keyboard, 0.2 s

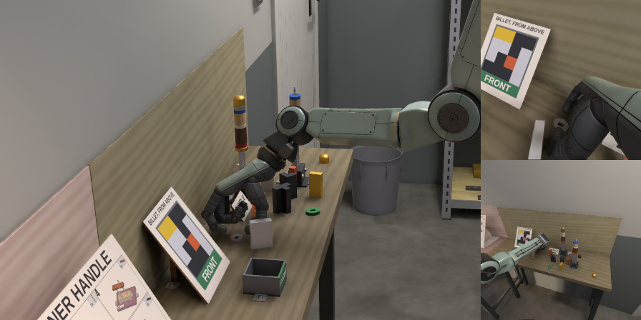R -45 735 1494, -5 92 -39, -99 0 14, 20, tips 22 29 129, 23 83 130, 8 52 90, -13 48 80. Camera 748, -2 36 93, 100 5 0

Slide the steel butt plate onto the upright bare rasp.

> f11
